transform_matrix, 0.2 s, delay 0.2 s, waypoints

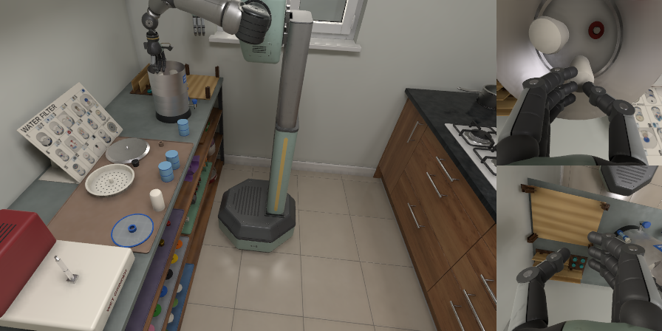R 437 -404 1222, 1 -1 -100, -28 96 -1, 25, tips 0 -23 145, 23 21 147, 0 21 146, -23 20 146. L 592 -92 1110, 1 1 -100, 7 100 1, 6, tips 0 14 145, 23 -12 147, 0 -10 146, -23 -11 146. Base. Camera -24 1314 1723, 6 -75 -66, -99 -11 3
right matrix: -0.960 -0.279 0.005 0.437 -0.279 0.960 -0.008 -0.404 -0.003 -0.009 -1.000 1.222; gripper: 0.025; thumb: 0.000 -0.023 0.145; index: 0.023 0.021 0.147; middle: 0.000 0.021 0.146; ring: -0.023 0.020 0.146
left matrix: -0.998 0.067 0.007 0.592 0.067 0.998 0.010 -0.092 -0.006 0.011 -1.000 1.110; gripper: 0.006; thumb: 0.000 0.014 0.145; index: 0.023 -0.012 0.147; middle: 0.000 -0.010 0.146; ring: -0.023 -0.011 0.146
base: 0.000 0.000 0.000

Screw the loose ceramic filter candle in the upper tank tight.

right matrix: -0.958 -0.286 0.001 0.438 -0.286 0.958 -0.010 -0.404 0.002 -0.010 -1.000 1.221; thumb: 0.000 -0.022 0.145; ring: -0.023 0.021 0.146
left matrix: -0.842 0.539 0.005 0.593 0.539 0.842 0.010 -0.090 0.001 0.011 -1.000 1.102; gripper: 0.007; thumb: 0.000 0.013 0.145; index: 0.023 -0.011 0.146; middle: 0.000 -0.012 0.146; ring: -0.023 -0.012 0.146
base: 0.000 0.000 0.001
